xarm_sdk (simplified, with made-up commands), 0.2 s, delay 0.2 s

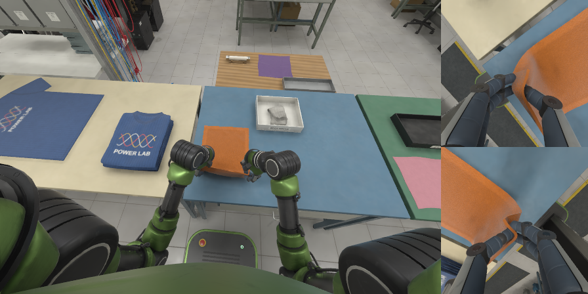R 382 -79 941, 1 10 -100, -76 -64 -7, 0, tips 0 -7 145, 12 2 146, -12 3 146. L 389 115 932, 1 16 -99, 77 -63 -10, 0, tips 0 7 145, 12 -6 147, -12 -5 147. Base. Camera 98 6 1601, 52 5 -85, 9 -100 0
right.set_servo_cartesian([382.4, -79.2, 941.3, -176.0, 3.8, -49.6])
right.set_gripper_position(0)
right.move_thumb(0.0, -7.5, 145.3)
right.move_index(11.5, 1.8, 146.3)
right.move_middle(-11.5, 2.9, 146.1)
left.set_servo_cartesian([389.1, 115.2, 932.4, -174.4, -7.6, 49.7])
left.set_gripper_position(0)
left.move_thumb(0.0, 7.4, 145.3)
left.move_index(11.5, -6.0, 147.4)
left.move_middle(-11.5, -5.2, 146.6)
base.move(0.0, 0.0, 0.0)

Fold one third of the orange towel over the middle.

right.set_servo_cartesian([443.7, -78.5, 942.3, -189.8, 8.5, -50.7])
right.move_thumb(0.0, 23.7, 125.0)
right.move_index(11.5, -22.5, 132.0)
right.move_middle(-11.5, -20.1, 132.7)
left.set_servo_cartesian([441.5, 116.4, 935.8, -169.0, 8.0, 50.6])
left.move_thumb(0.0, -24.3, 124.9)
left.move_index(11.5, 21.4, 132.5)
left.move_middle(-11.5, 18.5, 132.5)
base.move(0.1, 0.0, 0.0)
